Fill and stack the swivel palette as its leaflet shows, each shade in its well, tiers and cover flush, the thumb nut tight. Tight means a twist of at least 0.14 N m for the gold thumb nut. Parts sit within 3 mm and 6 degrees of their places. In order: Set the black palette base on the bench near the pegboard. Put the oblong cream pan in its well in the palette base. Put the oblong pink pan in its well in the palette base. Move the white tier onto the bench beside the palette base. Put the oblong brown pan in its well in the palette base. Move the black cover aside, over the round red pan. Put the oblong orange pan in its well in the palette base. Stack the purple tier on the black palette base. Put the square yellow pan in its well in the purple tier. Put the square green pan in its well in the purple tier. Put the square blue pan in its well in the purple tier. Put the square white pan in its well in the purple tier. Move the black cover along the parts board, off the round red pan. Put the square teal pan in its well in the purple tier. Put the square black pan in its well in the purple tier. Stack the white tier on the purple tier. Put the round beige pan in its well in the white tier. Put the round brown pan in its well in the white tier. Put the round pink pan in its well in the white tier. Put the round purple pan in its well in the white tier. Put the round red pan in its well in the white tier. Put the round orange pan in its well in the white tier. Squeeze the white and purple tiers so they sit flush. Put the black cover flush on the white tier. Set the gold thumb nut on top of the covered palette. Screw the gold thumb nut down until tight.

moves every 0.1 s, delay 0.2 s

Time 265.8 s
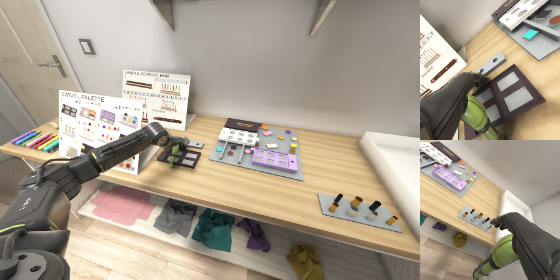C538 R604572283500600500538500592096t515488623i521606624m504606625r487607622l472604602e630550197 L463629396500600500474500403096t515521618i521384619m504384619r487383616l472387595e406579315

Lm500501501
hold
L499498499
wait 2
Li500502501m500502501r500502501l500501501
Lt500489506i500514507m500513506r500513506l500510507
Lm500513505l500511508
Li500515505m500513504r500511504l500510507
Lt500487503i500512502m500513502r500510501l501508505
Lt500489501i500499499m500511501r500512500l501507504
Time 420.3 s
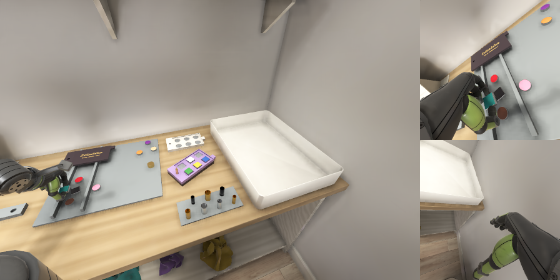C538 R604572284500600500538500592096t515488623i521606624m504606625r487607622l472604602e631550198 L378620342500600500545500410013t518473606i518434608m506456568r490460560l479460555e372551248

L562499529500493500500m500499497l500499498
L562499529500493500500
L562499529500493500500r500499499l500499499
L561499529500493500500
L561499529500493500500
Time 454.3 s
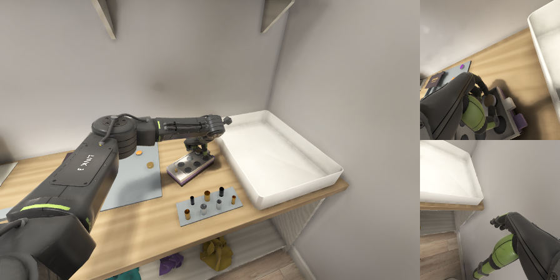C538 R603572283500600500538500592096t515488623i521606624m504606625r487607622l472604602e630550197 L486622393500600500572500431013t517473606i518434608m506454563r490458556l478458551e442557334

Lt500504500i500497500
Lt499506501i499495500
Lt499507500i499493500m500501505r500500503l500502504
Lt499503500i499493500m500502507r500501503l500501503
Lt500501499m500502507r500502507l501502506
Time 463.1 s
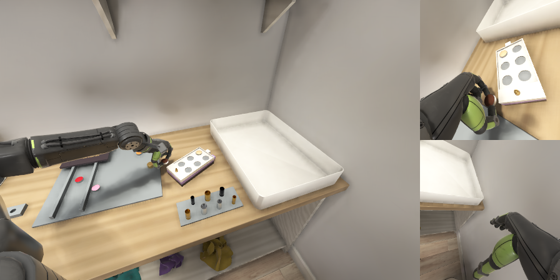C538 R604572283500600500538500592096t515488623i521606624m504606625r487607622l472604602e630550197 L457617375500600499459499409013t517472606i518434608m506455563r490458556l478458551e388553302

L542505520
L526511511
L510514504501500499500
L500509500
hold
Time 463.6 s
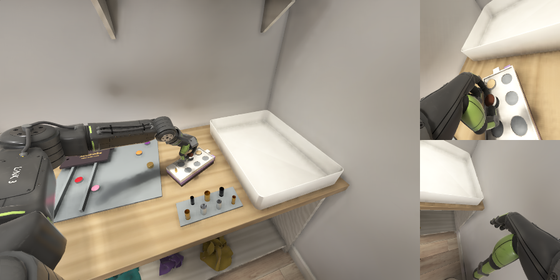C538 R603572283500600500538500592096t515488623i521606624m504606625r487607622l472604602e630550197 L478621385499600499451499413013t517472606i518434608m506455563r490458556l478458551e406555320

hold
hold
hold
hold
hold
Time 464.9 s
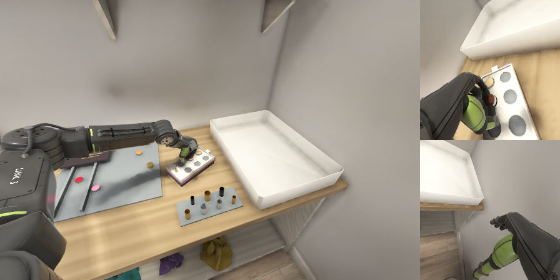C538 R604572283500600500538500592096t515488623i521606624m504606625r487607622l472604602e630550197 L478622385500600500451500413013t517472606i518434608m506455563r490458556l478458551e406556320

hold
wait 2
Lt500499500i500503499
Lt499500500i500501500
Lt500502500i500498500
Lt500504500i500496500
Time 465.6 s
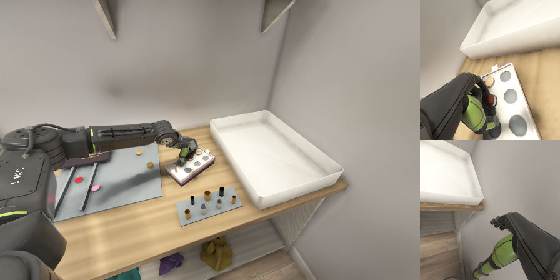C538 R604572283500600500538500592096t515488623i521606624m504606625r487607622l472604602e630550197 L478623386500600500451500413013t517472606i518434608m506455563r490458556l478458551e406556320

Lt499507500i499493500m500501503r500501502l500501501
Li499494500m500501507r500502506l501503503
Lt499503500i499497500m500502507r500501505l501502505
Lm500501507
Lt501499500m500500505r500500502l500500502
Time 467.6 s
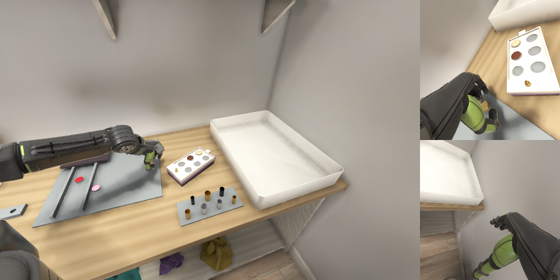C538 R604572283500600500538500592096t515488623i521606624m504606625r487607622l472604602e630550197 L442617371496600500480500402022t517479607i516427608m506456574r490459566l479461560e385554299

Re501500500 L439499475499478504500e484500458
L439499475499479503500e487502457
L440499475500480503500
L444505477500484503500
L455514482500492502500
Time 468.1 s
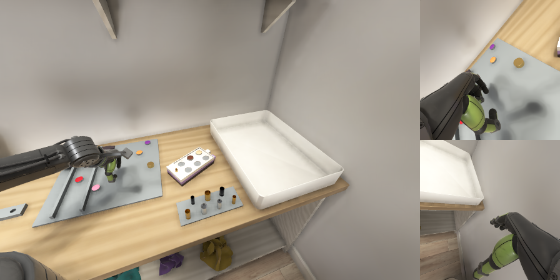C538 R604572283500600500538500592096t515488623i521606624m504606625r487607622l472604602e630550197 L409617357491600498520499402022t517479607i516427608m506456574r490459566l479461560e375553276

L470520488
L487520495
L497514499
L501506500
L501501500500499500500
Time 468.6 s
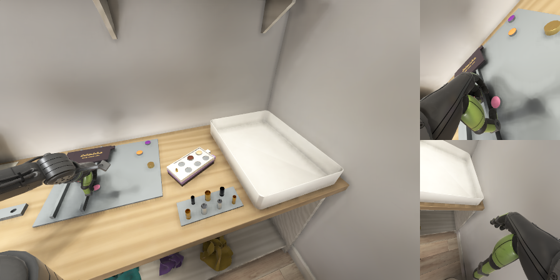C538 R604572283500600500538500592096t515488623i521606624m504606625r487607622l472604602e631550198 L392626350490599497530500405022t517479607i516427608m506456574r490459566l479461560e373552263

hold
hold
L501502501
L502505501
L502507500
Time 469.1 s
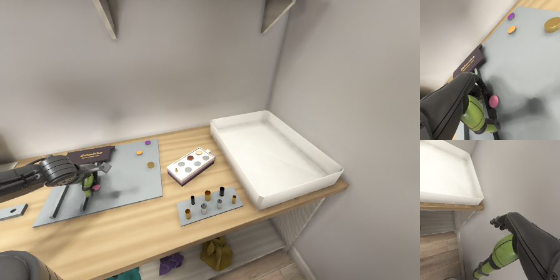C538 R604572283500600500538500592096t515488623i521606624m504606625r487607622l472604602e630550197 L392627350490599497531500405022t517479607i516427608m506456574r490459566l479461560e373552264

L501507500
L501506500
L501504500
L501502500
hold
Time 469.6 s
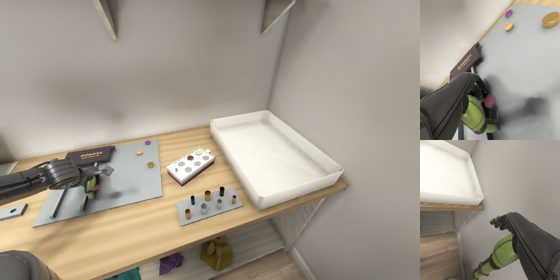C538 R604572283500600500538500592096t515488623i521606624m504606625r487607622l472604602e630550197 L392630351490599497531500405022t517479607i516427608m506456574r490459566l479461560e373552266

hold
Lt500495500i500505501
hold
hold
Lt500498500i500505501
hold
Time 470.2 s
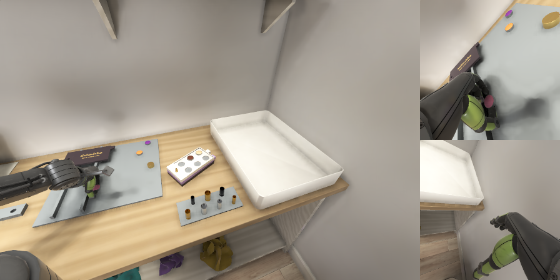C538 R604572283500600500538500592096t515488623i521606624m504606625r487607622l472604602e630550197 L392630351490599497531501405016t517475607i517431607m506456574r490459566l479461560e373552266

Lt500503500i501505501
Lt500500499i500501499l500500499
Lt500497498i500502498m500500497r500500497l500500497
L501497499t500495498l501500497
L500488500t501495499i501504500m500500497r500500497e499502493
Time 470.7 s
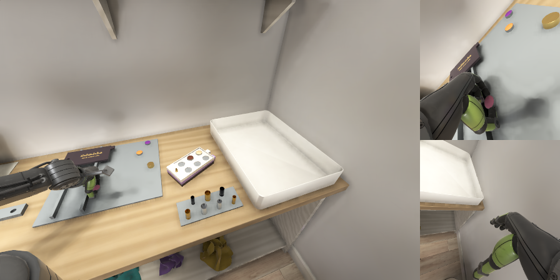C538 R604572283500600500538500592096t515488623i521606624m504606625r487607622l472604602e630550197 L392630351490599497531501405015t517476606i518435607m506456574r490459566l479461559e373552266

L503474502m500500497r500500497l501499497
L509462504i501505499m500500497
L524463508500501500500t500496499i500505498m500500497r500500497
L543475515m500500497r500499497l500500498
L557487520
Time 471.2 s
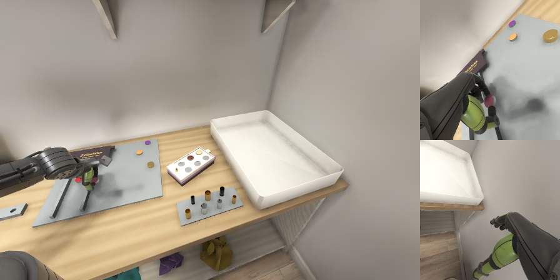C538 R604572283500600500538500592096t515488623i521606624m504606625r487607622l472604602e631549198 L395618352490599497531500405012t518473606i518435608m506456568r490459561l479460555e373552264

L562495522499501500500i501505498m500500497r500499497l500500498
L563499521
L563500520500501500500
L563499520m500499498r500499498l500499499e532500558
L562499520500501500500e537498555
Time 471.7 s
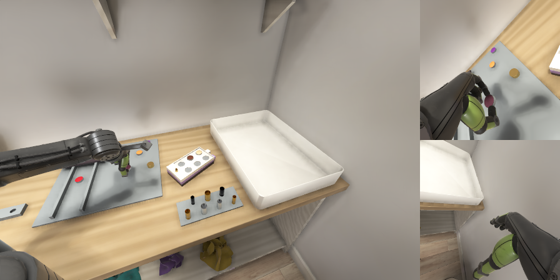C538 R604572283500600500538500592096t515488623i521606624m504606625r487607622l472604602e630549197 L426614362490599496529499404012t517473607i518435608m506456565r490459557l479460552e379553287

L562499521500502500500e542498551
L562500520
L557503518
L548510514
L531515509
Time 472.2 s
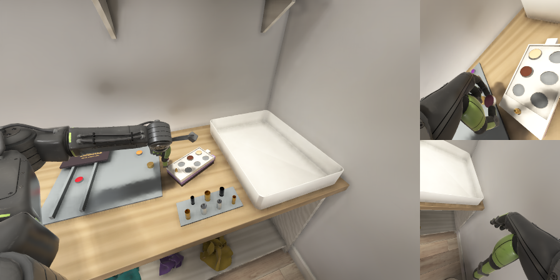C538 R604572283500600500538500592096t515488623i521606624m504606625r487607622l472604602e630549197 L455614372490599496527499404013t517473607i518435608m506455563r490458556l478459551e399553315

L514518504
L502514500
hold
hold
hold
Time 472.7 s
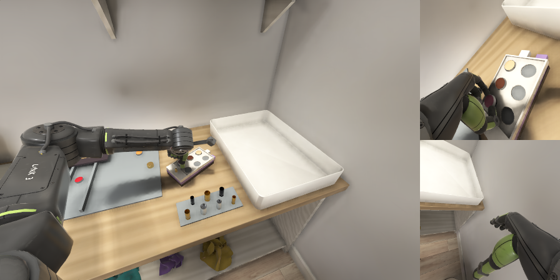C538 R603572283500600500538500592096t515488623i521606624m504606625r487607622l472604602e630549197 L470622376490599496527499404013t517473607i518435608m506455563r490458556l478459551e412556324

hold
L498499500501500499500
L497499499
L497499499
hold
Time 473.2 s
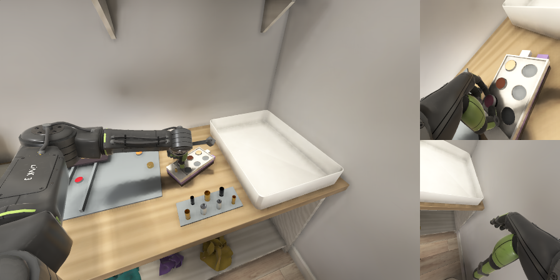C538 R604572283500600500538500592096t515488623i521606624m504606625r487607622l472604602e630549197 L469622376490599497527500404013t517473607i518435608m506455563r490458556l478459551e412557324

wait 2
Lt500498499i500503499
Lt499500500i500501500
Lt500502500i500498500
Lt500505500i500496500
Lt499507499i499493499m500501503r500501502l500500502
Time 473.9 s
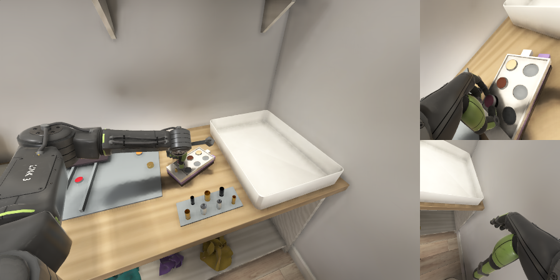C538 R604572283500600500538500592096t515488623i521606624m504606625r487607622l472604602e630549197 L469622376491600497527500404013t517473607i517434608m506455563r490458556l478459551e411557324

Lm500500506r500502506l500501504
Lt499502500m500500506r500501505l500501503
Li500499500m500500506r500501503l501501505
Lm500501505r500500502l501501504
Lm500501505r500500502l501501504
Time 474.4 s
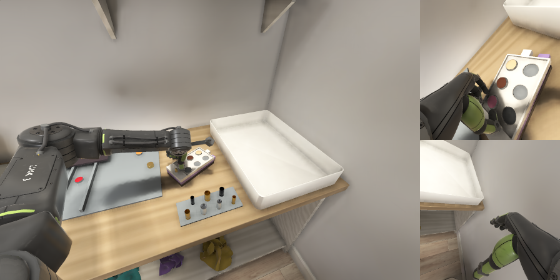C538 R604572283500600500538500592096t515488623i521606624m504606625r487607622l472604602e630549197 L469622376491600497527500404024t516480606i517427607m506456568r490459561l478460555e411557324

Lr500500502l500500502
Lr500500502l500500501
Lr500500502
L499495500r500500502
L497487502r500500502
L487484511e494490497
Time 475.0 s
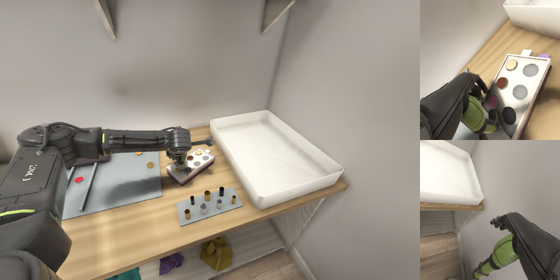C538 R604572283500600500538500592096t515488623i521606624m504606625r487607622l472604602e630549197 L469622376491600497527500404023t516479607i517427607m506457574r490460564l479461559e411557324

L473487524501498500500
L460492534501495499500
L452497541501492497500
L449499544502489496500
L448499545502489497500e499500499
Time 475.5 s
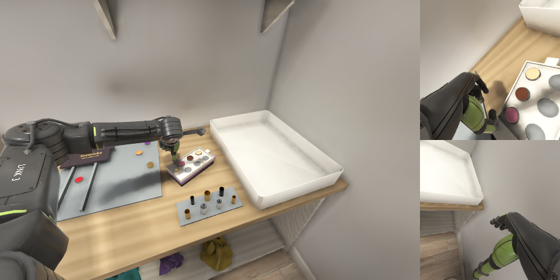C538 R604572283500600500538500592096t515488623i521606624m504606625r487607622l472604602e630549197 L459616386491600498530500405023t516479607i517427607m506457574r490460566l479461559e407554322

L449498545502489497500e506500504
L449498545503489497500e511502507
L454505540503491498500e517507511
L463516532502494499500
L477523520501497499500
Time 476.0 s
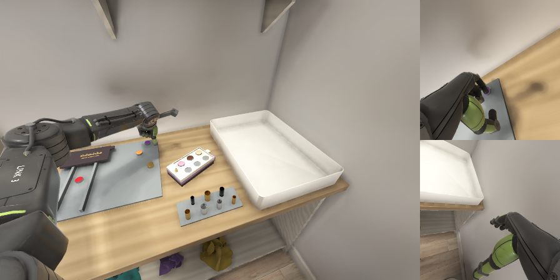C538 R604572283500600500538500592096t515488623i521606624m504606625r487607622l472604602e630549197 L432616410498600499549500413023t516479607i517427607m506457574r490460566l479461559e409555322

L490522508
L499515501
L501506499
hold
L501499499
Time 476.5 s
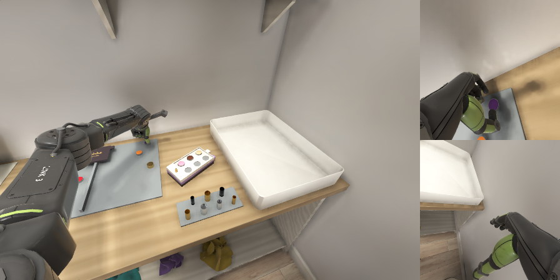C538 R604572283500600500538500592096t515488623i521606624m504606625r487607622l472604602e630549197 L421626419500600499554499416023t516479607i517427607m506457574r490460566l479461559e416561325

hold
hold
hold
L501498499
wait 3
L499501497
L498504496501499500500
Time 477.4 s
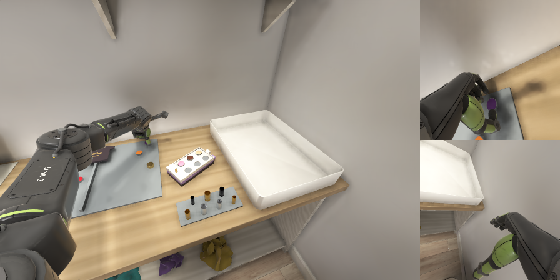C538 R604572283500600500538500592096t515488623i521606624m504606625r487607622l472604602e630549197 L421627420500600500554500416023t516479607i517427607m506457574r490460566l479461559e416561326

L498507496
L499507497
L500506498
L500504499
hold
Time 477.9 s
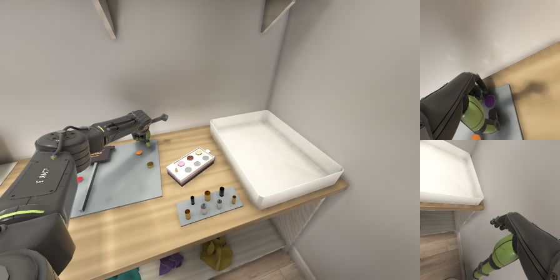C538 R604572283500600500538500592096t515488623i521606624m504606625r487607622l472604602e630549197 L420630418500600501554501416023t516479607i517427607m506457574r490460566l479461559e415562325

Lt501500500
Li500500501
hold
Lt501495500i500504501
hold
Li500505500
Li500505500
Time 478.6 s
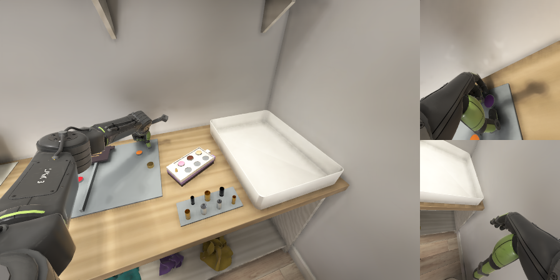C538 R604572283500600500538500592096t515488623i521606624m504606625r487607622l472604602e630550197 L420630419500600501555501416020t517477606i517429607m506457574r490460566l479461559e416563325

Lt500498500
Li500504500
Lt500502500i500500501
Lt500500499i500502499m500500499r500500499l500500499
L500499499t500497499i501503499m500500497r500500497l501500497
L501491499
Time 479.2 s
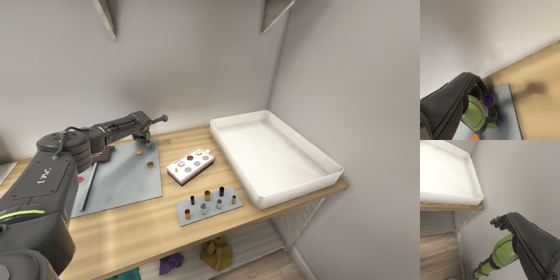C538 R604572283500600500538500592096t515488623i521606624m504606625r487607622l472604602e630549197 L420630419500600501555501416014t517474606i517434607m506457574r490460566l479461559e416563325

L502480498t500496499i500504499m500500497r500500497
L509469492t500496499i500505499m500500497r500500497l500500498
L518465483m500500497l500500498e484481493
L533474471499501500500m500500497r500500497l500500498e484483492
L544487460m500500497r500500497l501499498
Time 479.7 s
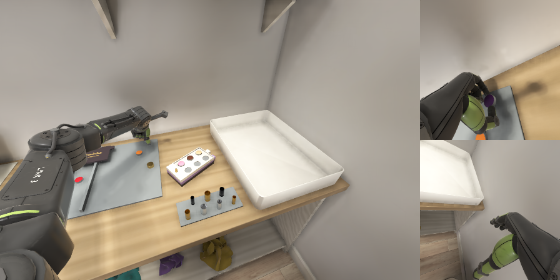C538 R604572283500600500538500592096t515488623i521606624m504606625r487607622l472604602e630549197 L422623417500600501555501416012t517473606i517434607m506457570r490460562l479461556e413559324

L550496454499501500500
L551498454m500500497r500499497l500499498
L552500453499501500500e503499502
L551500453499502500500e509499506
L551499454m500499498r499499499l500499499e514499509
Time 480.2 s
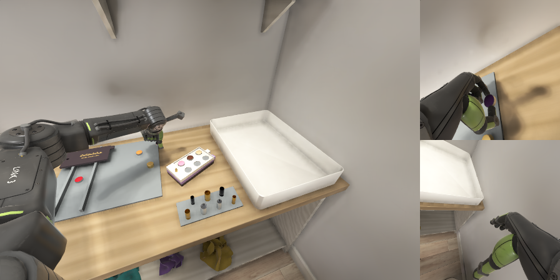C538 R604572283500600500538500592096t515488623i521606624m504606625r487607622l472604602e630549197 L442616400500600501553501415012t517473606i517434608m506457566r491460559l479460553e406555320

L551500455e520501512
L546503458499501500500e521503512
L538507465m500499499r500499499e521505511
L524512478
L511514489
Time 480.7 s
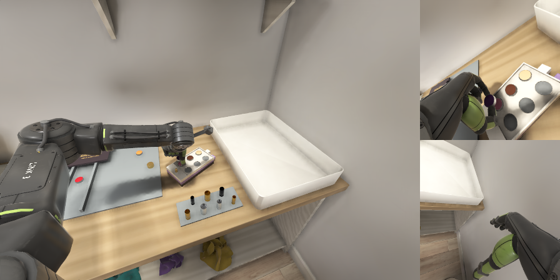C538 R604572283500600500538500592096t515488623i521606624m504606625r487607622l472604602e630550197 L471617374500600501552501414012t517473606i517434608m506456563r490458557l478459551e414555325

L502510496
hold
hold
hold
L499498499
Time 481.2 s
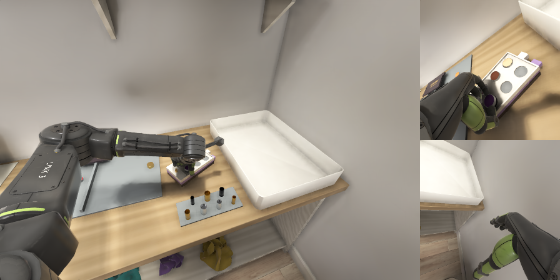C538 R603572283500600500538500592096t515488623i521606624m504606625r487607622l472604602e630550197 L477622368499600500551500414013t517473606i517434608m506455562r490458556l478459551e418558327

L498498499500500499500
hold
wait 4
L498500499
hold
hold
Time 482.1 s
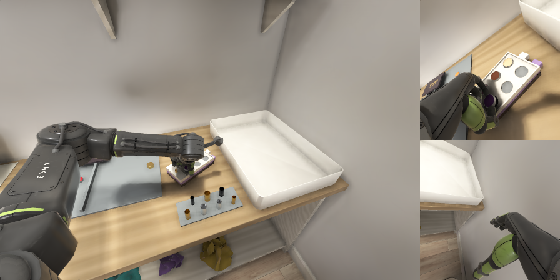C538 R604572283500600500538500592096t515488623i521606624m504606625r487607622l472604602e630550197 L477622368500600500551500414013t517473606i517434608m506455562r490458556l478459551e418558327

hold
Lt500499499i500503499
Lt499500500i500501500
Lt500502500i500498500
Lt499505500i499496500
Lt499507501i499493499m500501503r500501502l500501502
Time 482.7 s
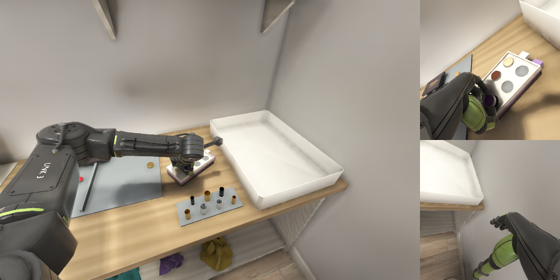C538 R604572283500600500538500592096t515488623i521606624m504606625r487607622l472604602e630550197 L477622368500600500551500414013t517473607i517434608m506455562r490458556l478459551e417558327

Lt499505500m500501506r500503503l500501504
Lt500502500r500501506l500501503
Li500499500m500500506r500501504l501501505
Lm500500506r500500503
Lr500500502l501501504
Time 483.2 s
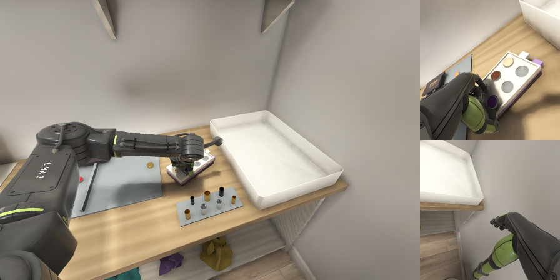C538 R604572283500600500538500592096t515488623i521606624m504606625r487607622l472604602e630550197 L477622368500600500551500414023t516479607i516427607m506456568r490460560l478460555e417558327

Lm500500503r500500502l500500502
Lr500500502l500500502
Lr500500502l500500501
L499494499r500500502
L498485499
L486480498
